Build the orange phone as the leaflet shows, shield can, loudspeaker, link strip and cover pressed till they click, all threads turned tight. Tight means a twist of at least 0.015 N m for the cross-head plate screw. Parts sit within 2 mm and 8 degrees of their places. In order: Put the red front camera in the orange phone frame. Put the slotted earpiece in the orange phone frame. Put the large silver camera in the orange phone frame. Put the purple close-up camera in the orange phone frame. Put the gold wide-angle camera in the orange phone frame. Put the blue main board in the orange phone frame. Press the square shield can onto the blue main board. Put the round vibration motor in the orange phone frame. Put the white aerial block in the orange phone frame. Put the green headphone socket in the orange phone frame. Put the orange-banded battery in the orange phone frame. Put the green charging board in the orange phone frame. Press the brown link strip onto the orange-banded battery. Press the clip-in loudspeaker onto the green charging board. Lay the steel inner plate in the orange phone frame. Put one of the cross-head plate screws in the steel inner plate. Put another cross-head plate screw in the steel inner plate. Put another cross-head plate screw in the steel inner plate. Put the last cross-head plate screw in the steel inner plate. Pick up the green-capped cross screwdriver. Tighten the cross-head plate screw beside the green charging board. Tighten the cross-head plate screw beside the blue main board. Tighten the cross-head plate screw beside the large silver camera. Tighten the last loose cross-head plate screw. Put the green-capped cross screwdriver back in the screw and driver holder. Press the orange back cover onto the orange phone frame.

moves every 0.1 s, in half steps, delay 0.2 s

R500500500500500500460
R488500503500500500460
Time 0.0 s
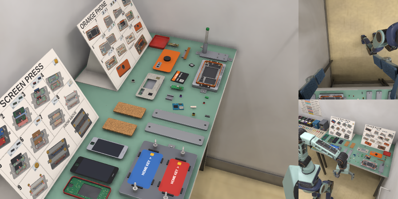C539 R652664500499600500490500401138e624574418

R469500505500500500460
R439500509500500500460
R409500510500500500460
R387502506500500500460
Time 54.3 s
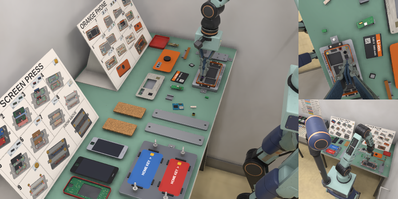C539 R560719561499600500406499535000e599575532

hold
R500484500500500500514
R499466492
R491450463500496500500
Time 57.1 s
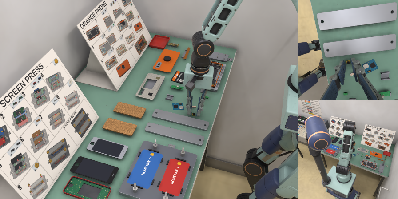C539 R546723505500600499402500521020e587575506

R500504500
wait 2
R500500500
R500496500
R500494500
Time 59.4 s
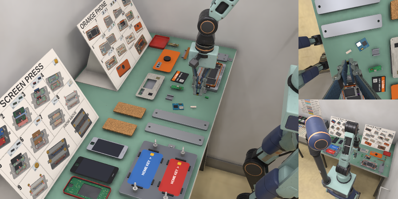C539 R551710524498600499404499527008e600568513

R526516609502510500500e503516556
R520528586502510500500
R511534553502506500500
R506532527
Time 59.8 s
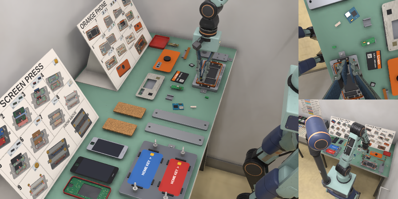C539 R557711550499600499406499534008e602570524

R501524506
hold
R500504498
hold
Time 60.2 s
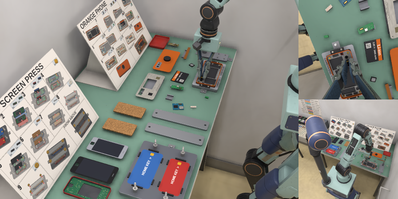C539 R558718557499600500407499536008e599574531

hold
R500500500498500498500
R500500500496500496500
R500500500
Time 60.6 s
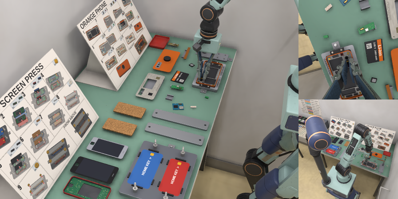C539 R558719557499600500407499536008e599574530

hold
hold
hold
R500502500
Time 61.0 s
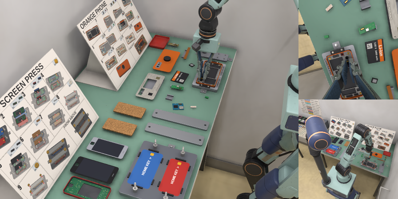C539 R558719557501600498407501536008e599575531

hold
R500502500500500500505
hold
hold
hold
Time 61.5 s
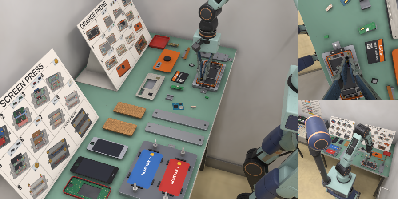C539 R558719557500600498407501536012e598575531

R500500500
R500494500
R500488500
R500490500
R500498500500500500487
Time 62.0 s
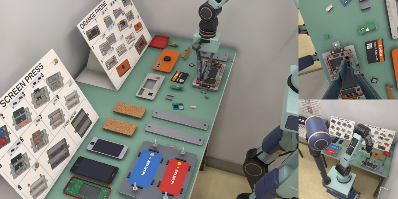C539 R558718557500600498407501536013e599575531

R498508500
R500514500
R500512500
R500508500
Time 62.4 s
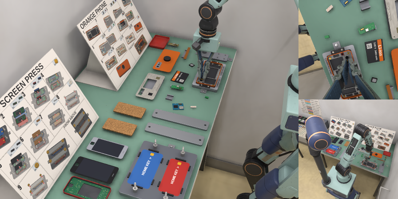C539 R558718557500600498407501536000e599575531

R500504500
hold
hold
R500486500500496500512
R498470498500488500500
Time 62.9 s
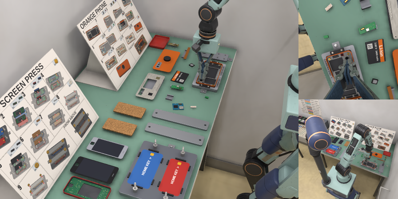C539 R558719557500600498407501536000e598575531

R489456483500468502500
R479454468502446502500
R468460453502432502500
R461472442502426502500
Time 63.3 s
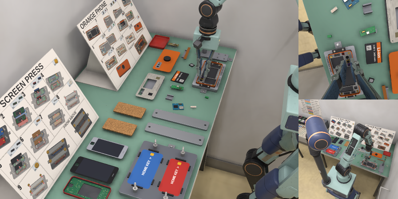C539 R557714555500600499403500525018e602572529

R456480436502424502500
R456486434504426500500
R454490434504426500500
R452494431504426500500
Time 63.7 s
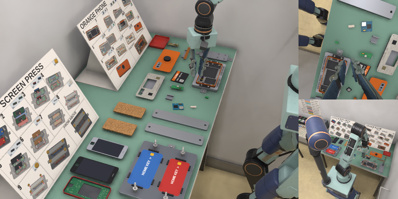C539 R549707543498600501404498471018e604569524

R454500434504428500500e480508500
R456506434504426500500e476512504
R457510438504426500500e472516500
R459514440504426500500
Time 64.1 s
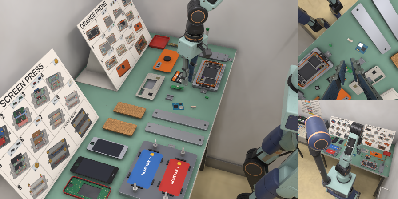C539 R539705528497600503436500424018e600570521

R466520453504432498500
R477526468504444498500
R488528481502464500500
R497522494500484502500
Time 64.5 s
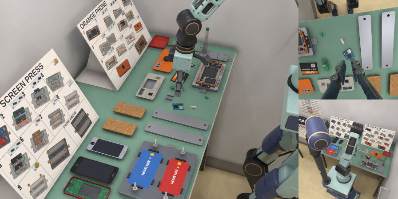C539 R530708516495600505485504401018e593574521

R502512500
hold
hold
hold
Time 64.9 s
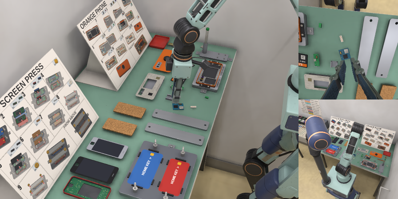C539 R529713514494600505502505400018e590577522

R514520503495500493500
R526538506489500489500
R519540508493500491500
R508530503
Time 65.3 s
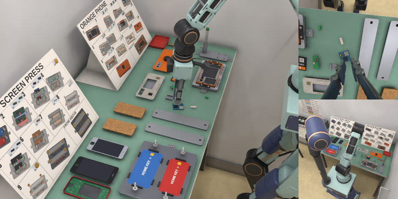C539 R531716514497600502502502400018e589578523

R500520498
R498514500
R498512500
R500512500
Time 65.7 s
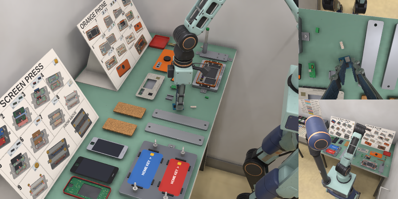C539 R532722514500600500502500400018e585582526

R500508500
hold
hold
R502504500498500500497
hold
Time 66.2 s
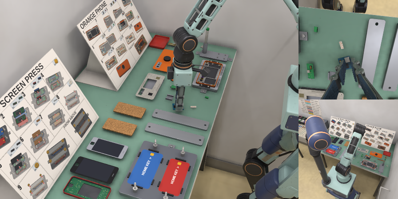C539 R532723514499600500502500400018e584583526

hold
hold
R500504500500500500494
hold
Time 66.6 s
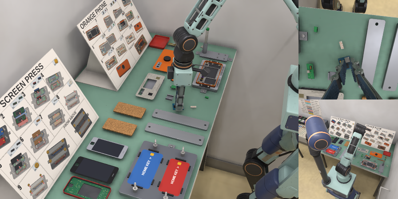C539 R532723514499600500502500400015e584583527

hold
hold
hold
hold
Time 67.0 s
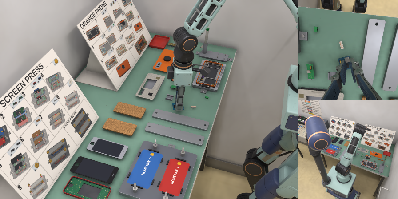C539 R532723514499600500502500400013e584583527

R502488500
R506472505500504500500
R520454522500510500500
R538450542500514500500
R557458563498518500500
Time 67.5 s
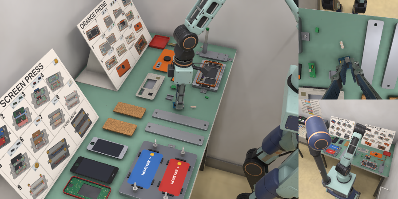C539 R533720515499600500501500400013e586581526

R571470579498522498500
R575484583500522498500
R575496581500520498500e554484523
R577506581500520498500e546492528
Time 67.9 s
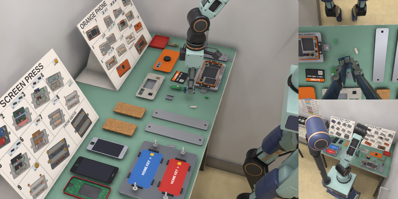C539 R542712525498600499490499400013e601573529

R571514579500520498500
R553526559500518500500
R535532539502516500500
R516530520
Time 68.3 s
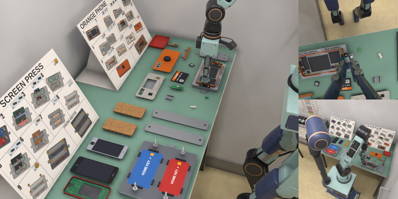C539 R561712546499600499473499404013e611570534

R506524505
hold
R500504498
R500500500
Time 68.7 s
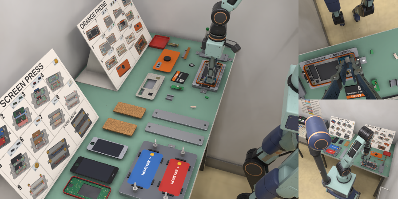C539 R566719551499600500466499406013e610573538

hold
hold
hold
R500500500502500500500
R500500500504500500500
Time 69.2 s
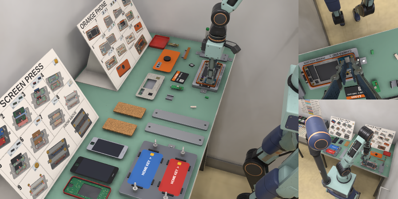C539 R566719551499600500466500406013e609573538

hold
hold
hold
R500500500498500500500
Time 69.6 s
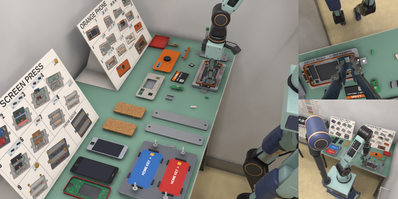C539 R566719551499600502466501406013e608573536

R500500500496500500500
hold
hold
hold
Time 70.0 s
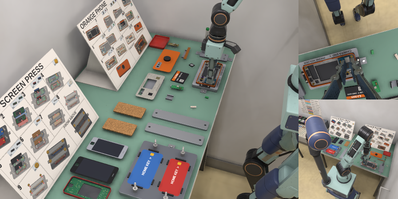C539 R566719551499600501466500406013e609573537

R500502500
R500504500
hold
R500500500500500500510
R500500500500500500504
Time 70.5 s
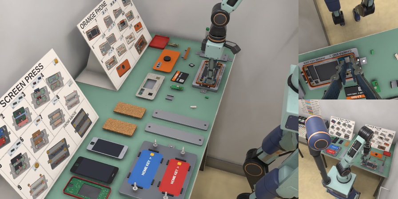C539 R566719551499600500466500406013e609573538

hold
hold
hold
R500494500
